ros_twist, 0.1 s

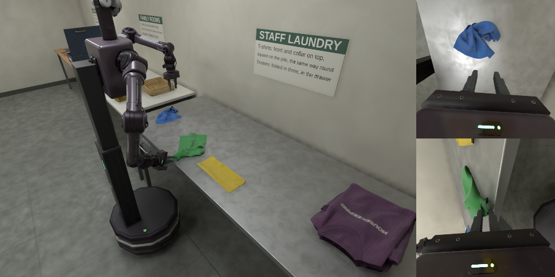R 171 -263 824, 84 27 -47, -45 -15 -88, 13. L 486 226 1065, 0 1 -100, 100 -2 0, 37. Base. Camera -302 -1340 1693, 48 69 -54, 81 -59 -4

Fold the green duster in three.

right_twist: {linear: {x: -0.001, y: -0.007, z: -0.007}, angular: {x: 0.00, y: 0.00, z: 0.00}}
right_gripper: {position: 0.011}
left_twist: {linear: {x: 0.000, y: 0.000, z: 0.000}, angular: {x: 0.00, y: 0.00, z: 0.00}}
left_gripper: {position: 0.037}
cmd_vel: {linear: {x: 0.000, y: 0.000}, angular: {z: 0.00}}
